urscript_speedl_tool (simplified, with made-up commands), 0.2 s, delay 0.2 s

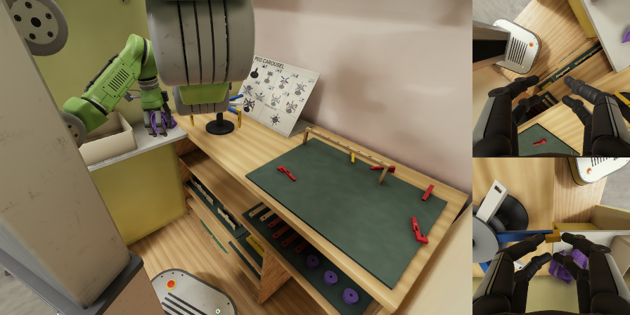R -194 404 918, -9 99 6, -76 -3 -65, 26, tips 18 -18 147, 18 24 147, -18 9 146, -18 -7 147. L -261 401 707, 6 100 0, 3 0 100, 39, tips 18 27 147, 18 -27 146, -18 -27 147, -18 27 146. Base. Camera 558, 0 60 80, 100 0 0

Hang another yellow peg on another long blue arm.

right: speedl(in_tool([0.040, -0.009, -0.104, 0.00, 0.00, 0.00]), a=5)
right: rq_move(150)
right: set_thumb([0.000, -0.028, -0.002])
right: set_index([0.000, 0.014, 0.000])
right: set_middle([0.000, 0.036, 0.000])
right: set_ring([0.000, -0.040, 0.000])
left: speedl(in_tool([0.000, 0.000, 0.000, 0.00, 0.00, 0.00]), a=5)
left: rq_move(176)
left: set_thumb([0.000, 0.000, 0.000])
left: set_index([0.000, 0.000, 0.000])
left: set_middle([0.000, 0.000, 0.000])
left: set_ring([0.000, 0.000, 0.000])
set_base([0.000, 0.000, 0.00])
